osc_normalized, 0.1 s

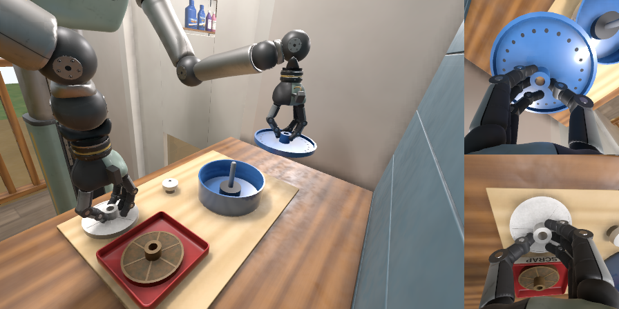R 432 -181 45, 0 7 -100, -3 100 7, 22, tips 0 -19 145, 23 14 146, 0 21 147, -23 13 146. L 653 240 172, 13 -5 -99, -85 -51 -9, 22, tips 0 18 145, 23 -15 146, 0 -22 147, -23 -1 141. Base. Camera 812 -376 403, -41 78 -47, 85 52 11

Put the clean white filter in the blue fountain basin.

[-0.005, -0.003, 0.043, 0.000, 0.000, 0.000, 0.90, 0.000, 0.000, 0.000, 0.000, 0.000, 0.000, 0.000, 0.000, 0.000, 0.000, 0.000, 0.000, 0.000, 0.000, 0.000, 0.000, 0.000, 0.000, 0.89, 0.000, 0.000, 0.000, 0.000, 0.000, 0.000, 0.000, 0.000, 0.000, 0.000, 0.000, 0.000, 0.000, 0.000, 0.000]
